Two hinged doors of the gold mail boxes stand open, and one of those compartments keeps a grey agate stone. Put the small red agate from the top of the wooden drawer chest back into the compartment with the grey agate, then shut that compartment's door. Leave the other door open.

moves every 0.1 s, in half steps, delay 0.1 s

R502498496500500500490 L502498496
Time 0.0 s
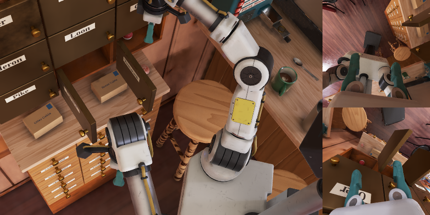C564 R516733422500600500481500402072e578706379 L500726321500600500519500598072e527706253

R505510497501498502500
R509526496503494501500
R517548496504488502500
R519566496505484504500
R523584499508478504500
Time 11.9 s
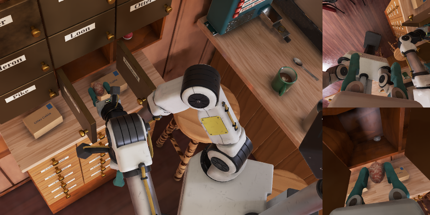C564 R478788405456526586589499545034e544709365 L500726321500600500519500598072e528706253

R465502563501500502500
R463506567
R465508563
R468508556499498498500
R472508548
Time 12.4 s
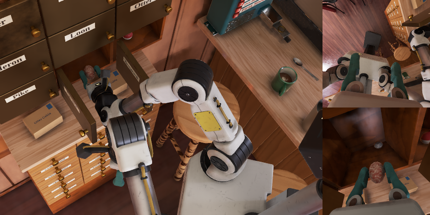C564 R470789420457524587590500544034e541714372 L500726321500600500519500598072e528706253

R478508539
R484508530
R491510518496498498500
R496512508492500496500
R498508501493500497500
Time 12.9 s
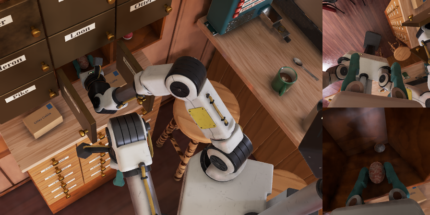C564 R464792430457526586589500545034e538719377 L500726321500600500519500598072e528706253

hold
hold
hold
R501500497499500498520
hold
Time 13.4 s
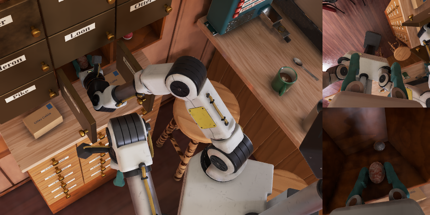C564 R464793430457528586590500544034e538719377 L500726321500600500519500598072e527706253

hold
R502500496
hold
hold
R505496497
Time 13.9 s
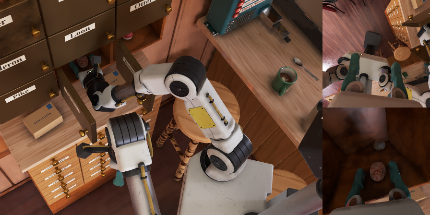C564 R464793430457529586590500544054e538719377 L500726321500600500519500598072e528706253

R510494486
R518488473
R527484455
R535482442500500500460
R539482437500500500460
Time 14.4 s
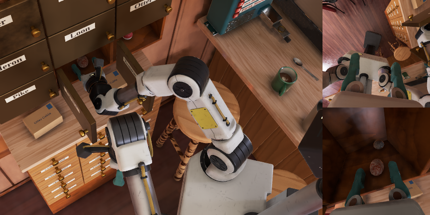C564 R467791426457529586589500545054e540716374 L500726321500600500519500598072e528706253

R537482438500500500460
R534482447
R531478457501502502466
R532462468499504503500
R535440473495506503500
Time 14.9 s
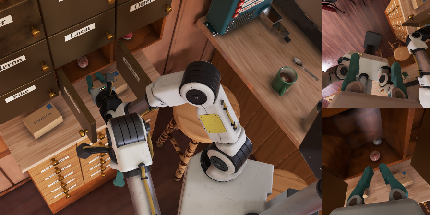C564 R475787412457528586589500545014e545710367 L500726321500600500519500598072e527706253

R535416476491510504500
R530400477489516505500
R517392471485522503500
R499392464482526502500
R479404456478528500500
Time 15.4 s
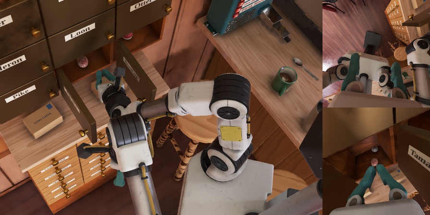C564 R482767406464534587593506536002e561700354 L501726321500600500519500598072e527706253

R468422449477530499500
R461440447473530497500
R459456443473530497500
R456472440473530497500
R457484437473530497500
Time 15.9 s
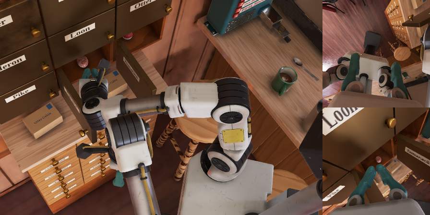C564 R474749394486551585599510510002e558701353 L500726321500600500519500598072e527706253

R460498438473528497500
R460508438472528495500
R464520440472526495500
R468530439472526498500
R475542442471526500500
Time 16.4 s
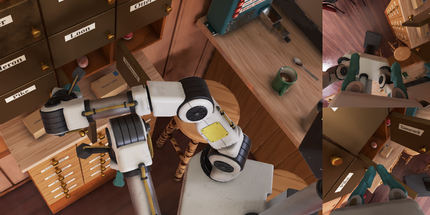C564 R463749379507570571599505484002e538711357 L500726321500600500519500598072e528706253

R483550446470524502500
R494556460472518502500
R505556472477514501500
R514548488487510502500
R514534495491506501500
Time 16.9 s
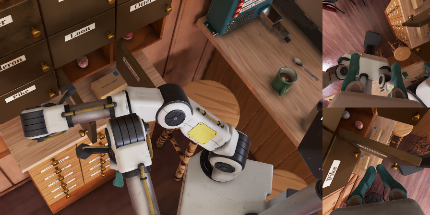C564 R459762368518584551594500466002e528720357 L500726320500600500519500598072e528706253

R510518500
hold
hold
hold
R518496505506496498500
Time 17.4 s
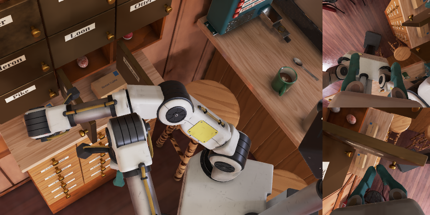C564 R461767367519586547593499464002e529719359 L500726321500600500519500598072e528706253

R532496512512492496500
R547496523518488495500
R557496534523486494500e543466507
R562496545529484492500
R563496553530484491500
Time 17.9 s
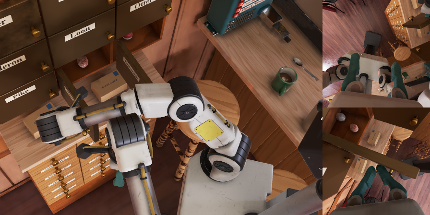C564 R469767371518580558596500471002e536713359 L500726320500600500519500598072e528706253

R558494562530482491500
R549494568532482493500
R541494574533482495500
R533496577534482496500
R523496576532482497500
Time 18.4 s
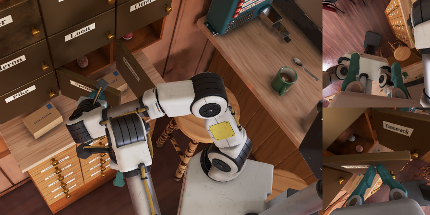C564 R482766387511560579599500486002e548705358 L500726321500600500519500598072e527707253

R514496573529482497500
R505494567528484498500
R500496563526486499500
R493496556523486501500
R491496550521488502500
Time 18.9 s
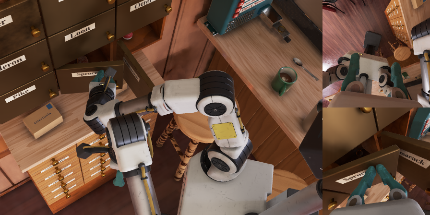C564 R484765405501539592600499500002e552704359 L500726321500600500519500598072e527707253

R491496543518488502500
R491496536516490501500
R489496530514492503500
R489496522511494502500
R493498515508496502500
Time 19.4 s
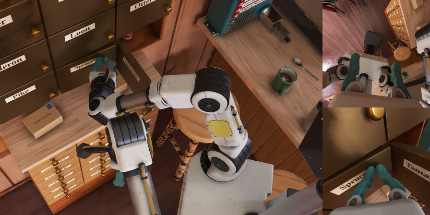C564 R482765416492525596600500508002e550706361 L500726321500600500519500598072e528707253

R495498511506496501500
hold
hold
hold
hold
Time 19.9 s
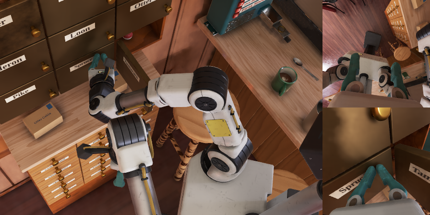C564 R480765418490521597599500511001e548707363 L500726320500600500519500598072e528707253

R506500481
R515502458
R523502435
R528502425500500500540
R531500415500500500540
